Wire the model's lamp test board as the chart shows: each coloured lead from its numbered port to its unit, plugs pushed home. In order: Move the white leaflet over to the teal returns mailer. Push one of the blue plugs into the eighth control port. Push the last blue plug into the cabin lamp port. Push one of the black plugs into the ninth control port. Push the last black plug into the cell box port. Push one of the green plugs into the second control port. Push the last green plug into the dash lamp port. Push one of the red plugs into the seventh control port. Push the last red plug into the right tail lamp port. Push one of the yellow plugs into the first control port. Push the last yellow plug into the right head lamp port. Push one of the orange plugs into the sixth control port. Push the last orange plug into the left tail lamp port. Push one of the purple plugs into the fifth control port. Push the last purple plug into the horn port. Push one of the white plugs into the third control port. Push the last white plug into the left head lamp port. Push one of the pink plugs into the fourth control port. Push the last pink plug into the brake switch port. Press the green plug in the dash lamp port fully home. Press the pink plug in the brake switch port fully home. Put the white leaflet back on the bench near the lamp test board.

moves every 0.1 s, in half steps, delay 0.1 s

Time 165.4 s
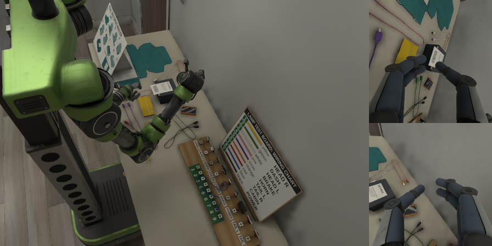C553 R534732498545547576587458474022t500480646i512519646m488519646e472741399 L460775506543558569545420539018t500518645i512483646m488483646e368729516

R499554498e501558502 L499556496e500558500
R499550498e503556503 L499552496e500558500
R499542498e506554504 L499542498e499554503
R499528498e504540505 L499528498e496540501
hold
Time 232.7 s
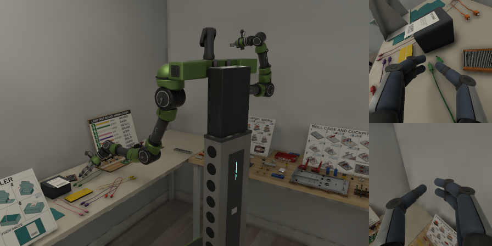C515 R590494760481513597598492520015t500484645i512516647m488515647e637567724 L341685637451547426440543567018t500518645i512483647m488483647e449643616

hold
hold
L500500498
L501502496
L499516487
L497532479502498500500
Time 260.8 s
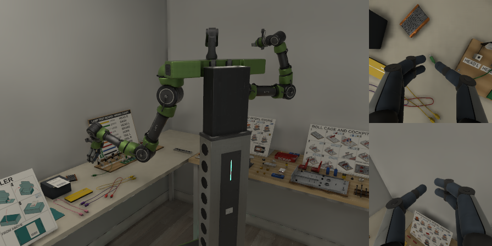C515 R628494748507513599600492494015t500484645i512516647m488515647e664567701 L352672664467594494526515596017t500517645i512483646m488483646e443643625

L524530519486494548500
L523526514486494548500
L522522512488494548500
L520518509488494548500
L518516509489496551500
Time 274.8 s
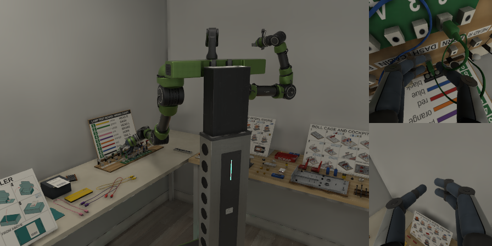C515 R628494748507513599600492495015t500484645i512516647m488515647e664567701 L384688737442581508436461434023t500521645i512482646m488481647e459633665

Lt500498501m500502500
L500498498
L503492497
L507482496t500499500
L514468495t500499500
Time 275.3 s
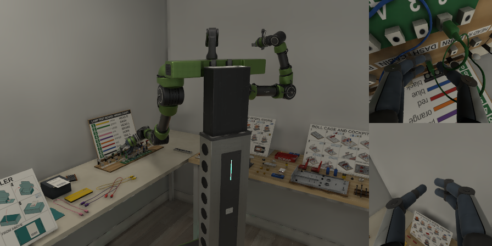C515 R628494748507513599600492495015t500484645i512516647m488515647e664567701 L384688737442581508436461434022t500520646i512482646m488481647e459633665

L520450495
L528424495
L533406494502500500500
L505406503515500498500
L472418513531500493500
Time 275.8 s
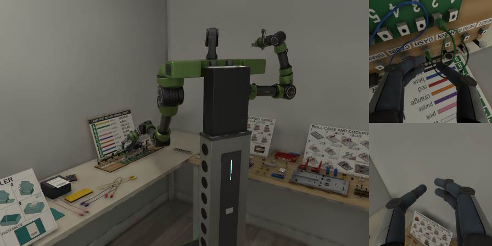C515 R628494748507513599600492494015t500484645i512516647m488515647e664567701 L389675736442581509436462434021t500520646i512482646m488481647e462636662

L441432520542500490500
L430440524548502489500
L429444521550504490500
L432448518550504490500
L437454513550506490500
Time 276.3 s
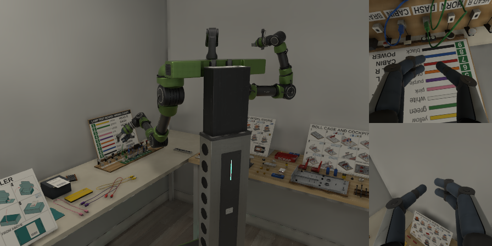C515 R628494748506513599600492495015t500484645i512516647m488515647e664567701 L378663741448579532434486427021t500520646i512482646m488481647e458636660

L442462510550506490500
L449470508552508490500
L455476507552508490500
L462480505550510488500
L468484502550510488500
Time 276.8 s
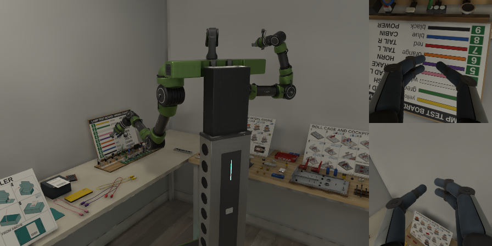C515 R628494748507513599600492495015t500484645i512516647m488515647e664567701 L368656744455567559430515430021t500520646i512482646m488481647e453637655

L477488500550510488500
L486494499550508488500
L492496498550508488500
L497500497549508486500
L503500497549508486500
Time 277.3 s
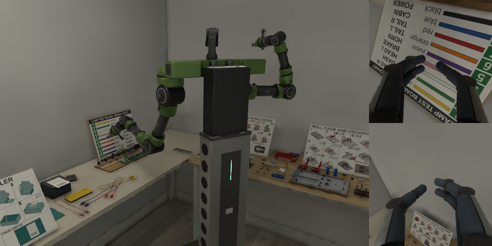C515 R628494748507513599600492495015t500484645i512516647m488515647e664567701 L364654745464546581429542444021t500520646i512482646m488481647e452641647

L508502494549506486500
L511500490549504486500
L515500489549504486500
L517498488550502484500
L518498486550502484500
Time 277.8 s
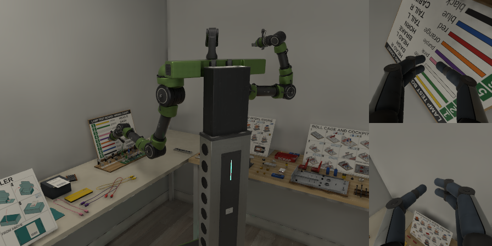C515 R628494748507513599600492495015t500484645i512516647m488515647e664567701 L367653745470521593432564464021t500520646i512482646m488481647e454644639

L521498483550500484500
L520494478550498484500
L521494474550496484500
L521490472549496486500
L520490470549494486500
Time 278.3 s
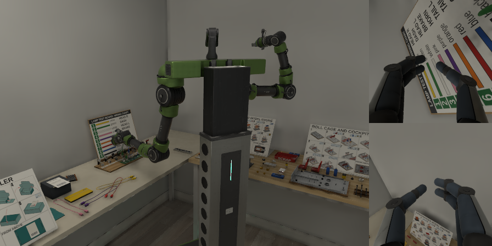C515 R628494748507513599600492495015t500484645i512516647m488515647e664567701 L371652742470492595440579488021t500520646i512482646m488481647e460648632

L519488466549494486500
L518486461550492484500
L517486457550490484500
L516486453549488486500
L515486450549486486500
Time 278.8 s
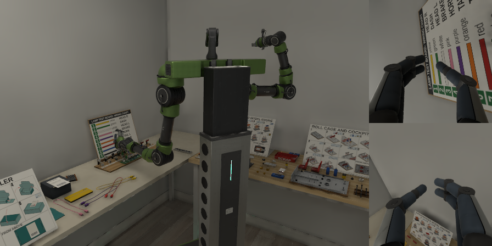C515 R628494748507513599600492494015t500484645i512516647m488515647e664567701 L374649735463465586449585512021t500520646i512482646m488481647e466650626

L514488446547486485500
L514488444547484485500
L513488439547484485500
L512488437547482485500
L511490433547482485500
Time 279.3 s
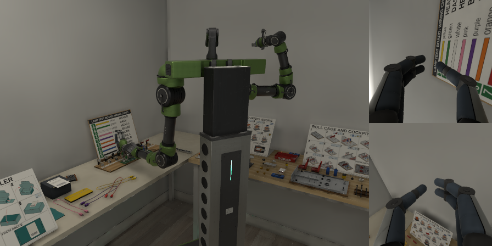C515 R628494748507513599600492494015t500484645i512516647m488515647e664567701 L377646724451445567454582534021t500520646i512482646m488481647e472651621

L511492431545480485500
L512494429545478485500
L511496424543478484500
L511500422543476484500
L514502421544476482500
